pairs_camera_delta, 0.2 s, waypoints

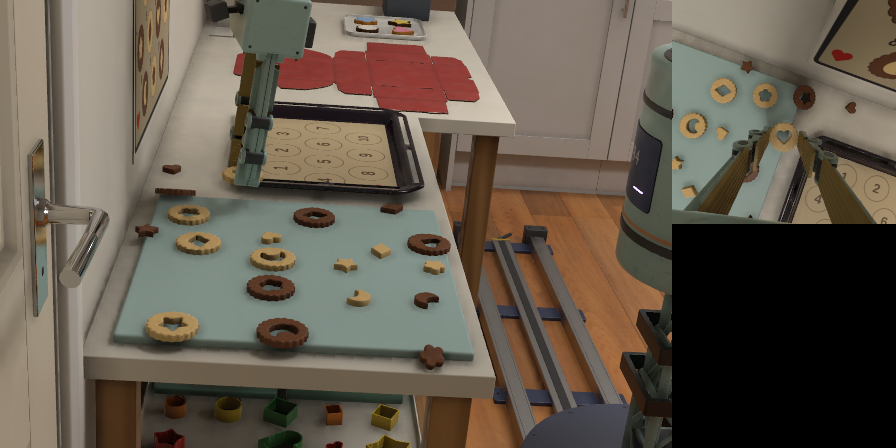R -125 -89 1540, -19 91 37, -23 -40 89, 55. Camera 1399, 7 -92 -39

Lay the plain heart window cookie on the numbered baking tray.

position x=+41 y=-47 z=+133 rotation rx=-1.6 ry=+15.2 rz=+6.1 grip=-2
